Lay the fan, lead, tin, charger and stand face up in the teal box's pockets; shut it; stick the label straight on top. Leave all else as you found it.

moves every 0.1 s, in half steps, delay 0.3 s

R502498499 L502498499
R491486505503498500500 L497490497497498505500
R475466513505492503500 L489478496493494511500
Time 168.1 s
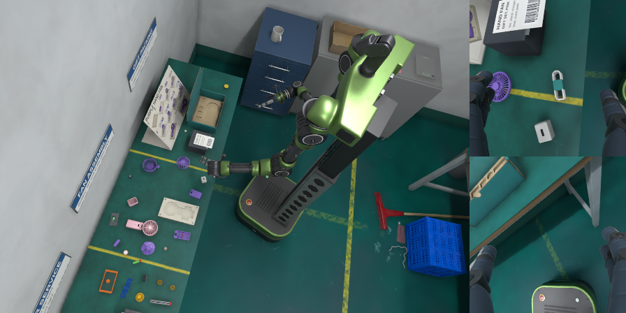C563 R611942571433573511554538575126t500425646i512574647m488574647e680866507 L529942454475578557590540484126t500575645i512426647m488426647e610866424

R454440526512486505500 L482460494488490520500
R437418534515480508500 L475446495485486528500
R424402540519478510500 L471436493480484535500
R418394543521476509500 L467430491478482536500
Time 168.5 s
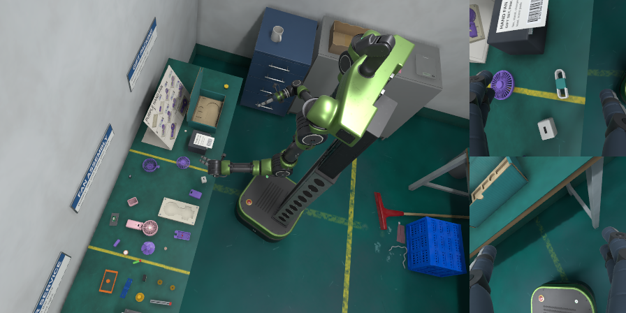C563 R607938573432572510551537578126t500425646i512574647m488574647e680866508 L528940454470579554589544485126t500575645i512426647m488426647e612866424

R415392542521476509500 L465426490477482538500
R415390542521476509500 L465422490477482538500
R414390544521474509500 L468424490477482538500
R414388544521474509500 L468424490477482538500
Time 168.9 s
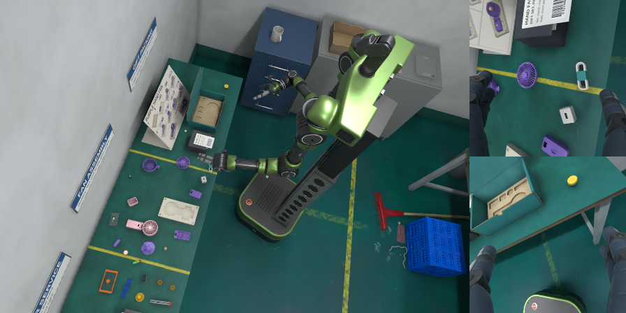C563 R597925579428569509541531586126t500425646i512574647m488574647e678866512 L523931453454577544582556486126t500575645i512426647m488426647e619866423

R414390544522474508500 L471430490479484534500
R414390541522476508500 L472434492482486531500
R414390541522476508500 L479450494485488523500
R414388541521476506500 L488468495
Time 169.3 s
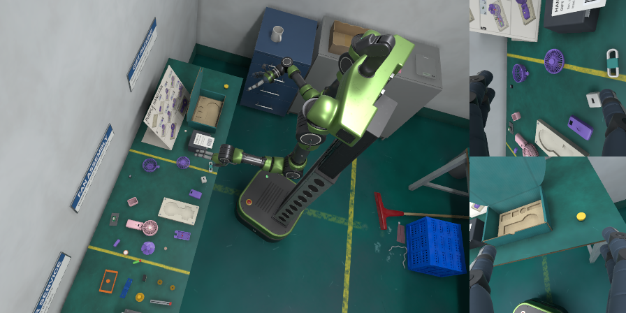C563 R581906587424564506526522594126t500425646i512574647m488574647e671865525 L517918451434570527569571485126t500575645i512426647m488426647e626865421

R416390540521476506500 L495484497496496508500
R418392540521476506500
R423400536518478506500
R432408534518480506500
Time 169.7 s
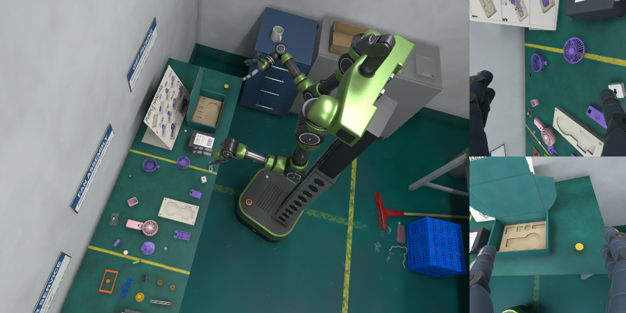C563 R568889593421561503513511599126t500425646i512574647m488574647e662862537 L514912450426565519563576484126t500575645i512426647m488426647e627865420

R447430524514484504500
R468456514
hold
L503500497
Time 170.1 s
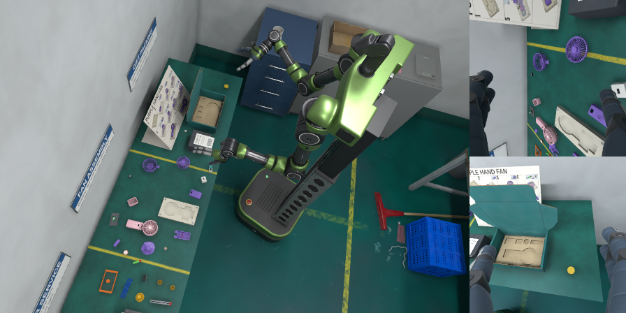C563 R556874599419559500501502600126t500425646i512574647m488574647e653856548 L513911450425564519562577484126t500575645i512426647m488426647e628865420

hold
hold
hold
hold
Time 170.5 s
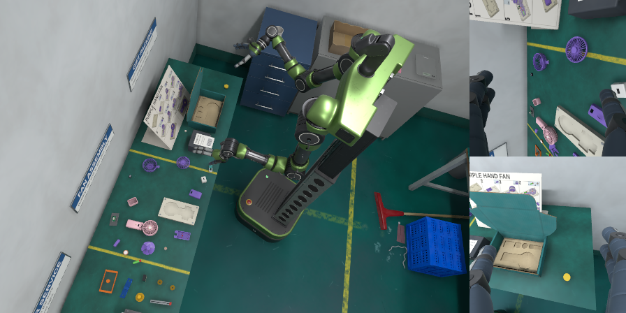C563 R554872600419558499499500600126t500425646i512574647m488574647e651855550 L513911450425564519562577484126t500575645i512426647m488426647e628865420

hold
R503498497
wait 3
R505498496500502500500 L504500502500502500500
R518500487500510500500 L514500522500508500500
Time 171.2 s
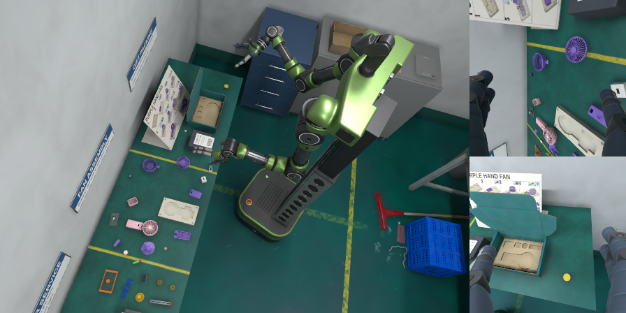C563 R554872600419558499499500600126t500425646i512574647m488574647e651855550 L514912450426564519562577484126t500575645i512426647m488426647e628865420

R535500476499520498500 L526500549500516500500
R553502461499532498500 L538500580500526500500
R567500452500540497500 L549500602500532500500
R575500443499544496500 L555500613500536500500
R575498443499546496500 L555500616500536500500
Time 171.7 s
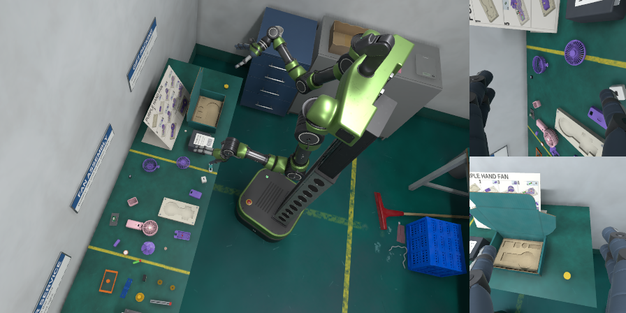C563 R557872598419559504505500600126t500425646i512574647m488574647e655859544 L515912454427564523561577481126t500575645i512426647m488426647e629865419

R569496445499542496500 L552500608502536499500
R561496451500538497500 L544500596502532499500
R543496467499526498500 L531500568
L518500537500512500500
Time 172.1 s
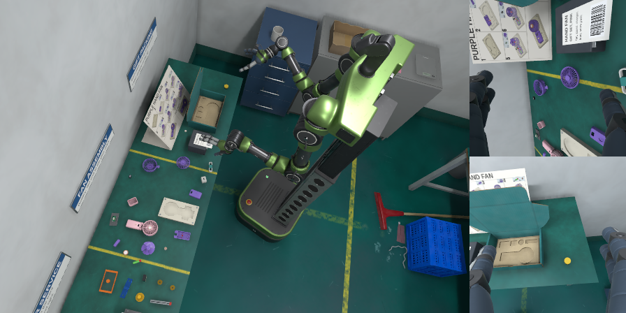C563 R568872590424561522528500596126t500425646i512574647m488574647e667865527 L524912472432564535556577470126t500575645i512426647m488426647e627865416

hold
hold
hold
hold
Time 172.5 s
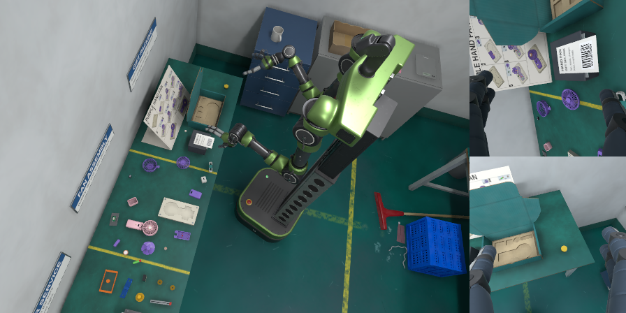C563 R575872585428562533541500591126t500425646i512574647m488574647e673866520 L528912483436564543553577464126t500575645i512426647m488426647e626865416

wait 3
L502498499
hold
hold
B500501500
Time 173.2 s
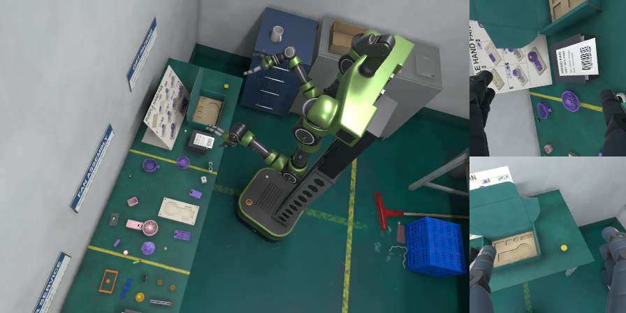C563 R575872585428562533542500591126t500425646i512574647m488574647e673866519 L529912483437564543553577463126t500575645i512426647m488426647e626865416

B501505502
B503511504
B504518505
R496498493 B505524507
L496500493 B506530509
B508535511
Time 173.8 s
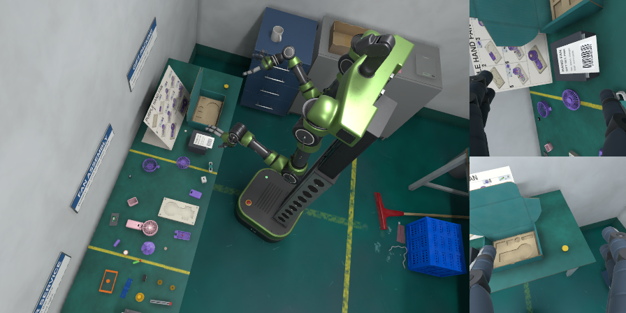C563 R572872584428561532541501591126t500425646i512574647m488574647e670866517 L527912481436564543553577464126t500575645i512426647m488426647e623865413

B509540512
B509545513
B510550514
B511554516
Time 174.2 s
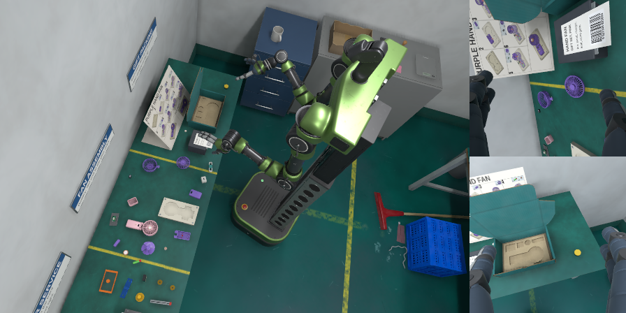C563 R558872571427562530538500592126t500425646i512574647m488574647e657866507 L516912467435564541554577465126t500575645i512426647m488426647e614865402

B512558518
B512562519
B513565519
B513567520
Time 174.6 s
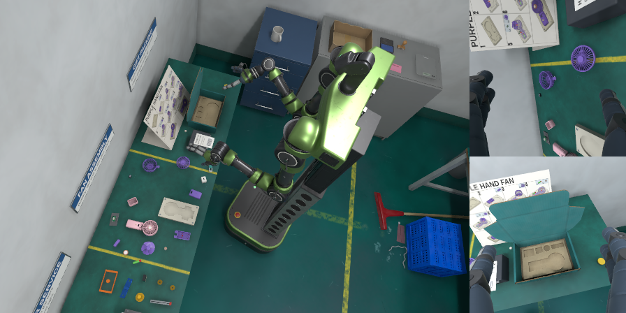C563 R538872551426562527534500594126t500425646i512574647m488574647e639866490 L500912445433564538555577468126t500575645i512426647m488426647e600865383

B514569521
B514571521
B515572521
B514573522
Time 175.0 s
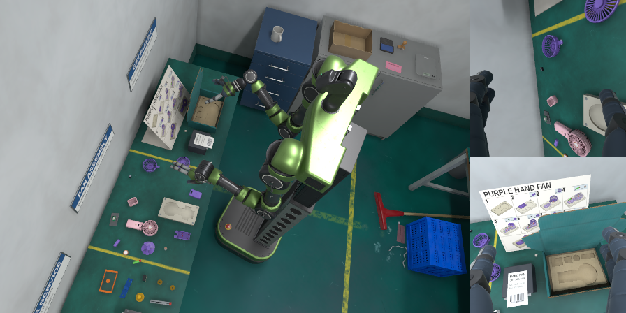C563 R516872527425562523530500596126t500425646i512574647m488574647e622866474 L483912420432564535557577470126t500575645i512426647m488426647e588865366

B514572522
B514572522
B515571521
B514569521
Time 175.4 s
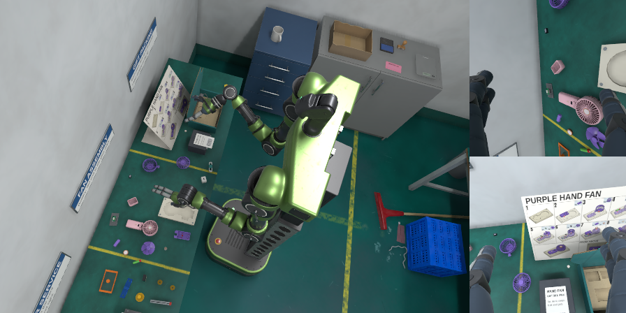C563 R487872492423562518523500597126t500425646i512574647m488574647e594866444 L462912382429564530559577475126t500575645i512426647m488426647e569865332

B513567520
B513565519
B513562518
B512558517
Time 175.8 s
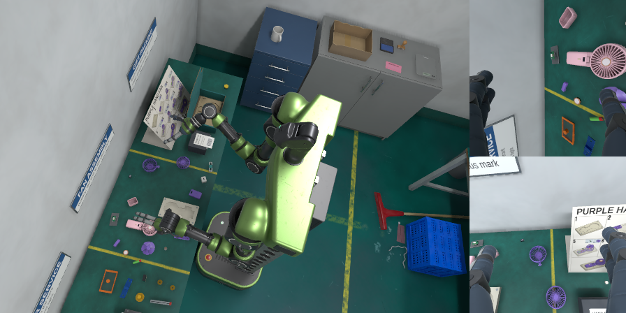C563 R463872459422562513517500599126t500425646i512574647m488574647e573866418 L445912348428564525561577478126t500575645i512426647m488426647e555865306

B511554516
B510549515
B509544514
B508540512
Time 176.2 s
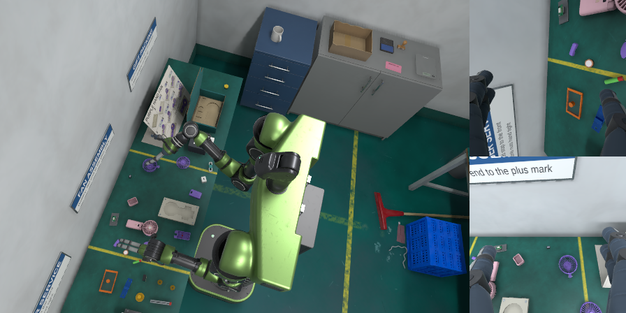C563 R445872430422562509511500599126t500425646i512574647m488574647e557866396 L433912318426564522562577482126t500575645i512426647m488426647e545865283

B507535510
B506529509
B505523507
B504517505
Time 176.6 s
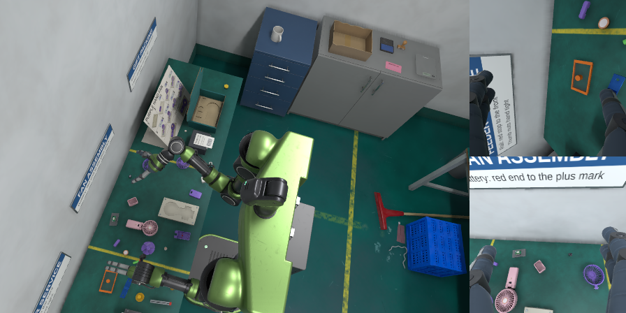C563 R432872409421562506507500600126t500425646i512574647m488574647e547866380 L425912296426564519562577484126t500575645i512426647m488426647e539865266

B503511503
B501505502
hold
hold
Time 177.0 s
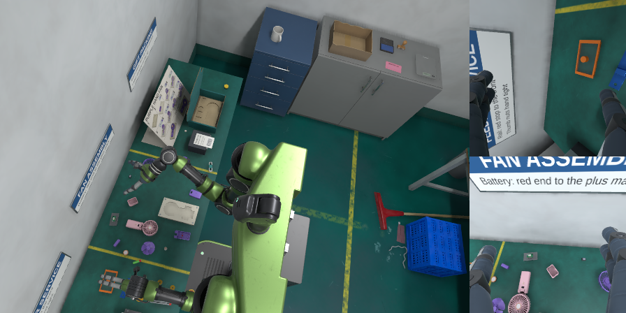C563 R427872398421562504506500600126t500425646i512574647m488574647e543866372 L421912285425564517563577485126t500575645i512426647m488426647e536865259

hold
hold
hold
hold
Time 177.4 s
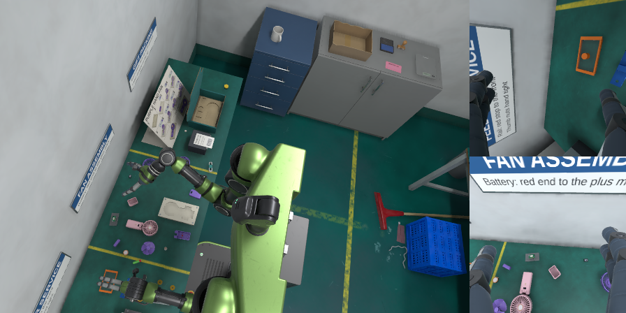C563 R426872397421562504505500600126t500425646i512574647m488574647e542866372 L421912285425564517563577485126t500575645i512426647m488426647e536865258

R502506499e500508500 L502508499e500508500
R503522500e500524500 L503522500e500524500
R503540500e500540500 L503540500e500540500
R503554500e500552500 L503552500e500552500
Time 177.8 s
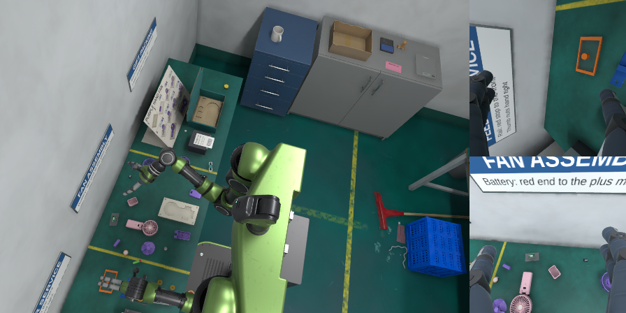C563 R426872397421562504505500600126t500425646i512574647m488574647e542866372 L421912285425564517563577485126t500575645i512426647m488426647e536865258

R502554499e498556501 L502554499e500556500
R502542499e498548501 L502542499e500548500
hold
hold
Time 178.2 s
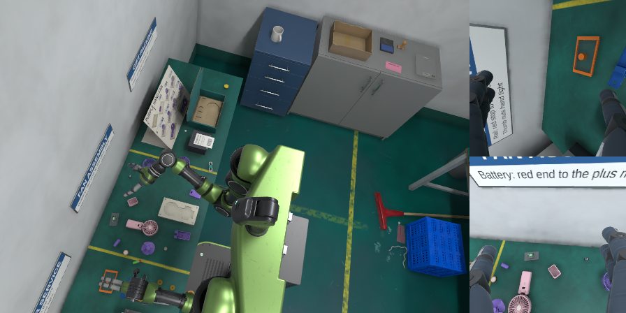C563 R426878397421562504505500600126t500425646i512574647m488574647e542873372 L421918285425564517562577485126t500575645i512426647m488426647e536872258

hold
hold
hold
hold
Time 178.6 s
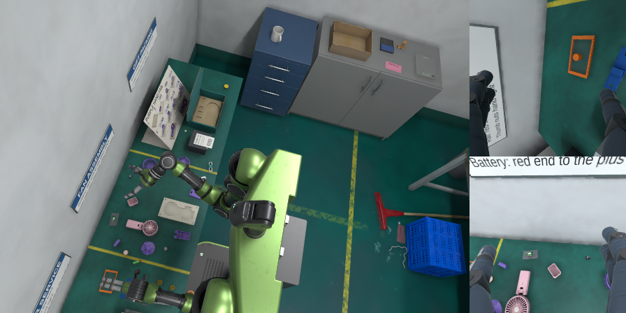C563 R426882397421562504505500600126t500425646i512574647m488574647e542876372 L421922285425564517563577485126t500575645i512426647m488426647e536876258

Rt500503500i500497500m500497500
Rt500507500
Rt500523505
Rt500534506
Rt500534503
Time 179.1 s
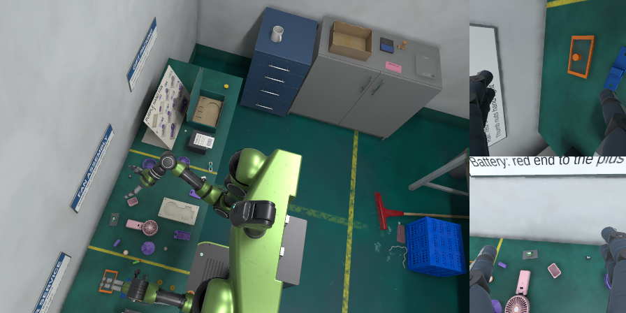C563 R426883397421562504505500600125t500429646i512571647m488571647e542876372 L421922285425564517563577485126t500575645i512426647m488426647e536876258

Rt500534498
Rt500533494
Rt500532491
Rt500530487
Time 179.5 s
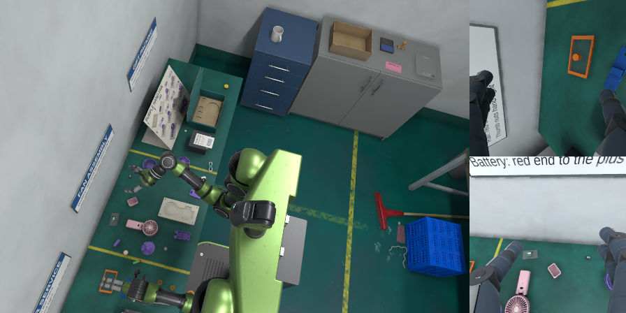C563 R426882397421562504505500600090t500463651i512571647m488571647e542876372 L421922285425564517562577485126t500575645i512426647m488426647e536876258

Rt500523487
Rt500513491
hold
hold
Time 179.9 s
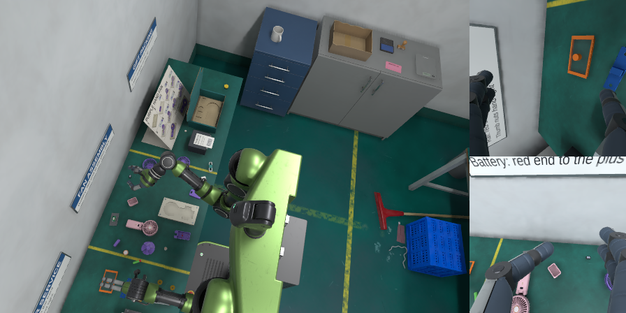C563 R426882397421562504505500600047t500506637i512571647m488571647e542876372 L421922285425564517563577485126t500575645i512426647m488426647e536876258

R502528496506496495500 L507502512496510501500t500491500i500509500m500509500
R498558491514494488500 L513506528490520503500t500488500i500512500m500512500
R495594488521490482500 L520510546484530506500t500489500i500511500m500511500
R491618486528486477500 L525510558481538508500t500492500i500506500m500506500
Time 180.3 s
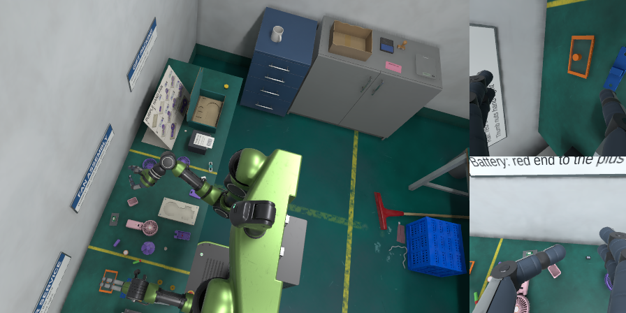C563 R426883397422562504505500600042t500511633i512571647m488571647e542876372 L421922285425564517562577485126t500573646i512429647m488429647e536876258

R490632485531484474500 L528512565479542510500t500492501i500506501m500506501
R489640483532484470500 L531512568479546510500t500498500i500502500m500502500
R490642482533484467500 L529514569478546511500t500495500i500504500m500504500
R490640482531484466500 L529514569478546511500t500482501i500514501m500514501
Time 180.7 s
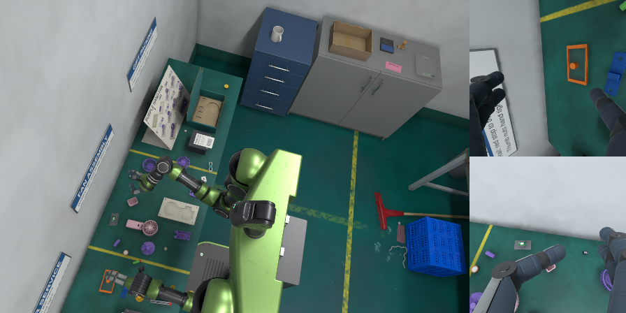C563 R425897396427568507499489599042t500511633i512571647m488571647e542876372 L424924292427564523557577469105t500561646i512439647m488439647e537876257

R490638482530484464500 L529514569478546511500t500498500i500501500m500501500
R489632483529484463500 L529516569478546511500t500505499i500498499m500498499
R490626482526486460500 L529516569478546511500
R491618484525486458500 L528518571476546512500
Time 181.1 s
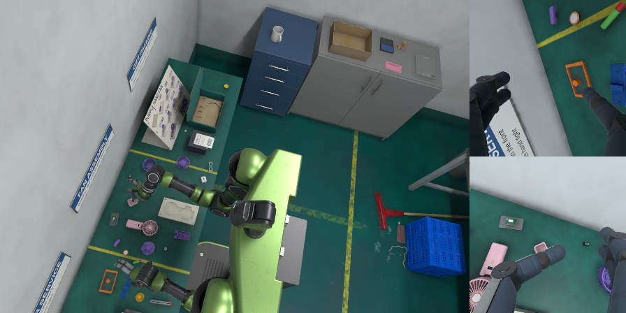C563 R423922393440579515486472595042t500511633i512571647m488571647e536876373 L429926305431563535540574446082t500548647i512449648m488449648e537875254

R493606482521488456500 L528518571476546512500
R494596484520488455500 L528520571476546512500
R497582484516488457500 L528520571476546509500
R501568486513490460500 L528520571476546509500
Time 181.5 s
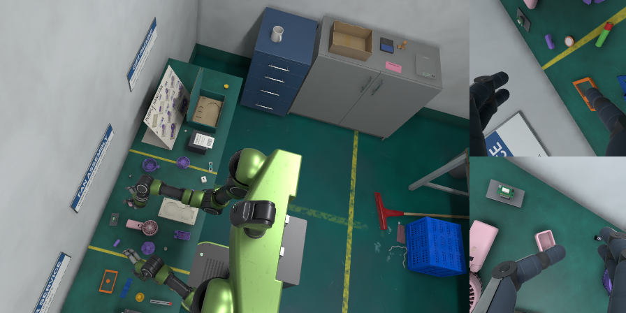C563 R422942391457588522472464589042t500511633i512571647m488571647e524873375 L433929316436564543520568429096t500557646i512444647m488444647e534876253

R504554489510490465500 L525520570475546511500
R505542491508492472500 L527522569475546511500
R505526493505494481500 L525522568475546511500
L524520569475546511500
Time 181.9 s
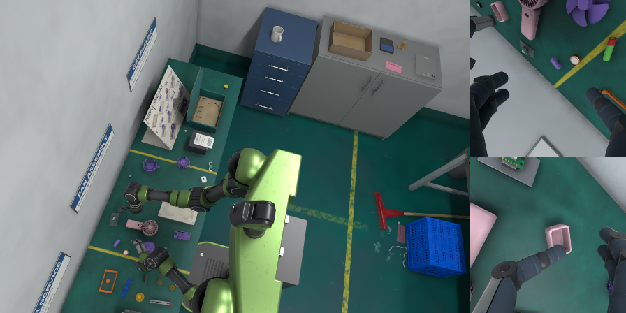C563 R422954389476593528459464584042t500511633i512571647m488571647e509868375 L437933327444567549498558418097t500557646i512444647m488444647e530876254

L524520566475544511500
L523520564475544511500
L520520561474544509500
L519520560474544509500
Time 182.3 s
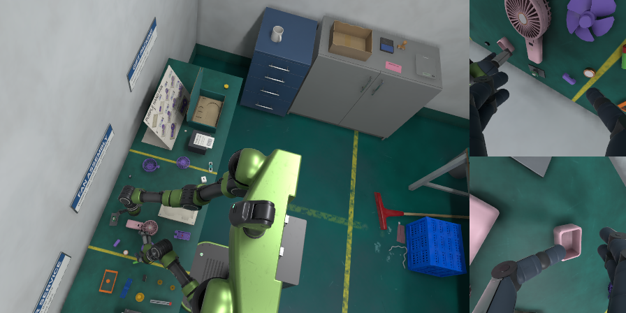C563 R422958388483594529454466582042t500511633i512571647m488571647e502865375 L441936338453571552474545415097t500557646i512444647m488444647e526877257

L517520554472544508500
L514518551474544506500
L513518547473544505500
R502498499 L509518542473544505500
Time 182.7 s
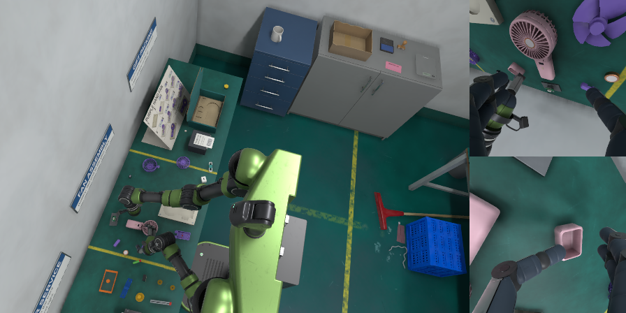C563 R422958388483594529453466582042t500511633i512571647m488571647e502864375 L444940347461576552452531418097t500557646i512444647m488444647e522877263

L508518538471544506500
L506518532470544504500
L505518527470542504500
L502520522470540502500
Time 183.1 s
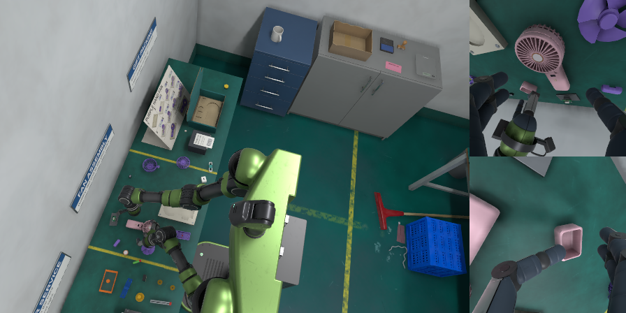C563 R422958388483594529454466582042t500511633i512571647m488571647e502864375 L445943354471583548433518428097t500557646i512444647m488444647e518876269

L501520517472538500500
L500520513472534500500
L501518510476530499500
L501516507479526500500
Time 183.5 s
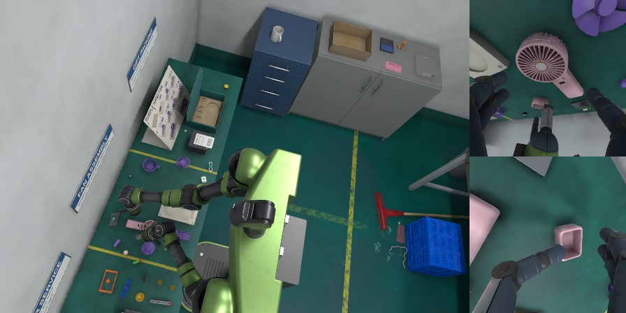C563 R422958388483594529454466582042t500511633i512571647m488571647e502864375 L446946358479589540420508441097t500557646i512444647m488444647e516876273

hold
hold
L502500499
hold
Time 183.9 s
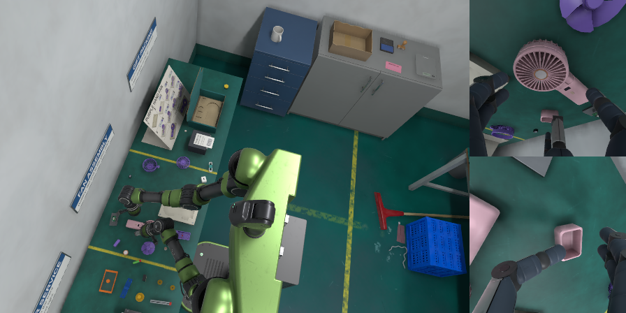C563 R422958388483594529454466582042t500511633i512571647m488571647e502864375 L446949360485594530411500455097t500557646i512444647m488444647e513875278

hold
L510510502500502500500
L518522506
L519536507
L512542505
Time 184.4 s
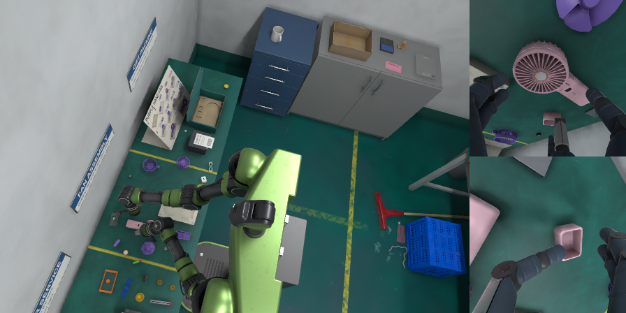C563 R422958388483594529454466582042t500511633i512571647m488571647e502864375 L446950360486594530410500456097t500557646i512444647m488444647e513874279

L506542500
L502534499
L502522499
hold
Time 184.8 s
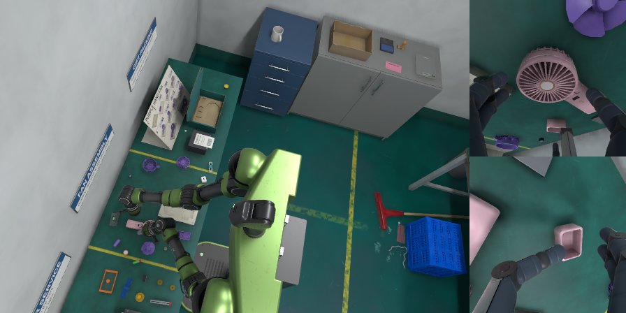C563 R422958388483594529454466582042t500511633i512571647m488571647e502864375 L448956361486594530410500457097t500557646i512444647m488444647e512874281

hold
hold
hold
Lt500496500i500504500m500504500
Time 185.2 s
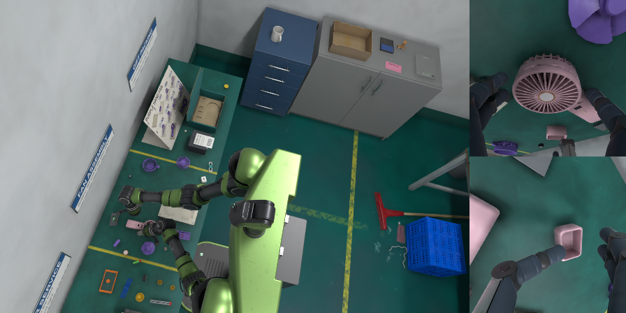C563 R422958388483594529454466582042t500511633i512571647m488571647e502864375 L448959361486594530410500457097t500557646i512444647m488444647e512874282

Li500505500m500505500
Lt500496500i500505500m500505500
Lt500496500i500505500m500505500
Lt500495500i500505500m500505500
Li500505500m500505500
Lt500495500i500505500m500505500
Lt500495500i500505500m500501500
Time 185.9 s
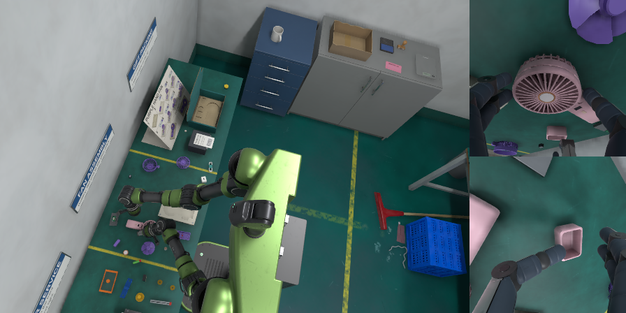C563 R422958388483594529454466582042t500511633i512571647m488571647e502864375 L448959361486594530410500457085t500552646i512450646m488450646e512874282

Lt500501500i500505500
Lt500497500i500502500m500503500
Lt500491500i500506500m500508500
Lt500484499i500510500m500512500
Lt500484499i500512500
Lt500484498i500513499m500513499
hold
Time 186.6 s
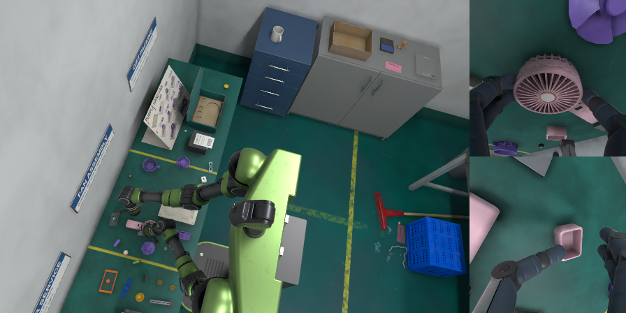C563 R422958388483594529454466582042t500511633i512571647m488571647e502864375 L448959361486594530410500457075t500547645i512455647m488454647e512874282

Lt500485499
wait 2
R509510505
R515522511500502500500
R515532511
R509536508
R502532506
